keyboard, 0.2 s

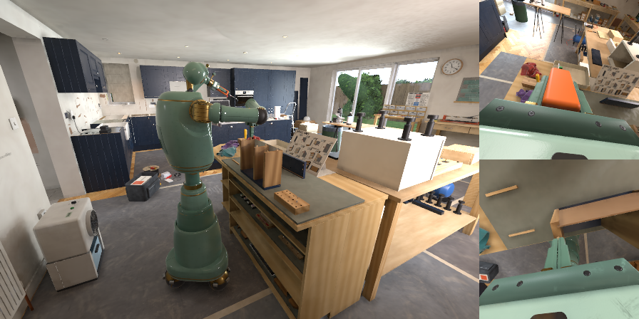R 84 299 1419, 0 100 -1, 42 -1 -91, 0. L -145 -9 1892, 78 48 40, 44 2 -90, 42. Base. Camera 1431, 0 32 95, 100 1 0

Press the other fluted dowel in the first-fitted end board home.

R> f5 s1 z5 L> x10
